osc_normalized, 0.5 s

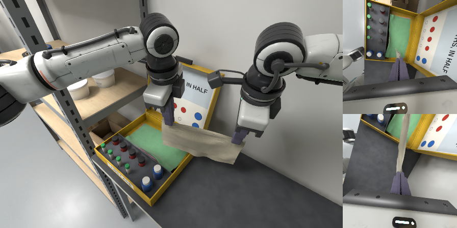R 457 -158 211, 18 -6 -98, 93 -31 19, 2. L 519 29 211, 18 -6 -98, 93 -31 19, 2. Base. Head 3 41. Camera 154 4 557, 75 4 -66, 5 -100 0

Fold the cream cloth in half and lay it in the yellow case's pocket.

[0.179, 0.402, -0.001, -0.027, -0.066, -0.306, 1.00, 0.389, 0.308, -0.001, -0.030, -0.072, -0.297, 0.99, 0.000, 0.000, 0.000, 0.000, 0.000]
